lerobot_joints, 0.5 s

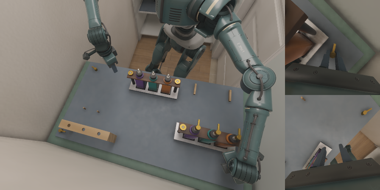R joints 108 9 -108 76 -69 80 68, 498 0 180, 0 0 -100, -9 -100 0, 42. L joints 86 67 -112 38 97 -82 -54, 377 697 45, -23 11 -97, 43 90 0, 18. Torso joints 426. Base. Camera 608 463 783, -19 -36 -91, -77 64 -9
{"right_j1.pos": 108.2, "right_j2.pos": 8.6, "right_j3.pos": -108.2, "right_j4.pos": 76.3, "right_j5.pos": -68.6, "right_j6.pos": 79.8, "right_j7.pos": 68.2, "right_grip.pos": 38, "left_j1.pos": 86.2, "left_j2.pos": 66.9, "left_j3.pos": -111.6, "left_j4.pos": 38.1, "left_j5.pos": 96.6, "left_j6.pos": -82.1, "left_j7.pos": -54.3, "left_grip.pos": 16, "t1.pos": 426.3, "forward.pos": 0.0, "left.pos": 0.0, "turn_left.pos": 0.0}

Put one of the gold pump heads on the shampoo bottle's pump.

{"right_j1.pos": 108.3, "right_j2.pos": 8.6, "right_j3.pos": -108.4, "right_j4.pos": 76.4, "right_j5.pos": -68.5, "right_j6.pos": 79.6, "right_j7.pos": 68.2, "right_grip.pos": 38, "left_j1.pos": 106.8, "left_j2.pos": 69.7, "left_j3.pos": -112.3, "left_j4.pos": 43.0, "left_j5.pos": 87.8, "left_j6.pos": -100.5, "left_j7.pos": -45.8, "left_grip.pos": 8, "t1.pos": 427.1, "forward.pos": 0.0, "left.pos": -0.1, "turn_left.pos": 0.0}
